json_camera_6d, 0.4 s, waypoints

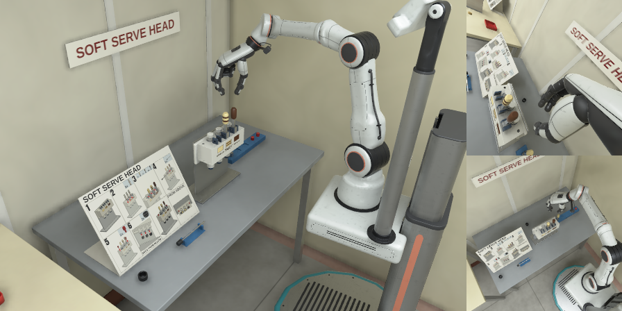R -14 -264 1736, -7 84 53, -100 -3 -8, 37, tips 21 37 177, 34 96 178, 8 96 178, -14 57 94, -31 56 85. Base. Camera 1128, 1 -85 -53
{"arm": {"position": [-0.014, -0.264, 1.736], "rotation": [0.055, 0.539, -0.841, -0.996, -0.029, -0.085], "gripper": 0.037, "thumb": [0.021, 0.037, 0.177], "index": [0.034, 0.096, 0.178], "middle": [0.008, 0.096, 0.178], "ring": [-0.014, 0.057, 0.094], "little": [-0.031, 0.056, 0.085]}, "base": [0.000, 0.000, 0.000]}

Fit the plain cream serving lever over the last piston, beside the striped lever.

{"arm": {"position": [-0.005, -0.273, 1.825], "rotation": [0.063, 0.544, -0.837, -0.994, -0.039, -0.100], "gripper": 0.038, "thumb": [0.021, 0.037, 0.177], "index": [0.034, 0.096, 0.178], "middle": [0.008, 0.097, 0.178], "ring": [-0.014, 0.058, 0.094], "little": [-0.030, 0.056, 0.084]}, "base": [0.000, 0.000, 0.000]}
